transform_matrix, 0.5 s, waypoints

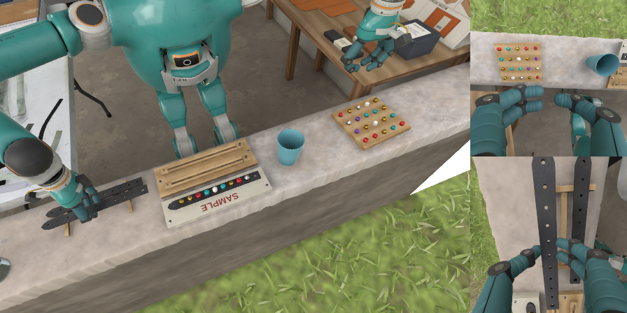R 494 -377 61, -1 0 -100, -100 -3 1, 20, tips 0 -18 145, 12 19 147, -12 19 146. L 486 367 246, 0 0 -100, 0 -100 0, 14, tips 0 16 130, 12 -15 131, -12 -15 131. Base. Camera 901 -101 679, -55 16 -82, 36 93 -5
right matrix: 0.029 -0.999 -0.015 0.494 -1.000 -0.029 -0.002 -0.377 0.001 0.015 -1.000 0.061; gripper: 0.020; thumb: 0.000 -0.018 0.145; index: 0.012 0.019 0.147; middle: -0.012 0.019 0.146
left matrix: 1.000 0.000 0.000 0.486 0.000 -1.000 0.000 0.367 0.000 0.000 -1.000 0.246; gripper: 0.014; thumb: 0.000 0.016 0.130; index: 0.012 -0.015 0.131; middle: -0.012 -0.015 0.131
base: 0.000 0.000 0.000

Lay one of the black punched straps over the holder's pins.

right matrix: 0.011 -1.000 -0.021 0.483 -1.000 -0.011 0.007 -0.178 -0.007 0.021 -1.000 0.070; gripper: 0.006; thumb: 0.000 0.003 0.135; index: 0.012 0.001 0.140; middle: -0.012 0.001 0.140
left index: 0.012 -0.016 0.131; middle: -0.012 -0.016 0.131
